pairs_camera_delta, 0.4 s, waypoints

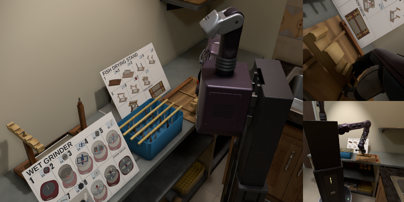R 274 -24 1683, 18 62 76, -79 -37 49, 22, tips 13 21 104, 20 55 105, 5 55 106, -8 35 47, -18 35 43. Base. Camera 1079, 1 -80 -60

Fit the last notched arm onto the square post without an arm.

position x=-11 y=-4 z=-7 rotation rx=-1.0 ry=-1.8 rz=-0.1 grip=-15 thumb thumb_x=+1 thumb_y=+13 thumb_z=-3 index index_x=-1 index_y=-5 index_z=-1 middle middle_x=+0 middle_y=-7 middle_z=-2 ring ring_x=-1 ring_y=+1 ring_z=-1 little little_x=+1 little_y=-1 little_z=+0 | base forward=+0 left=+0 turn_left=+0.0
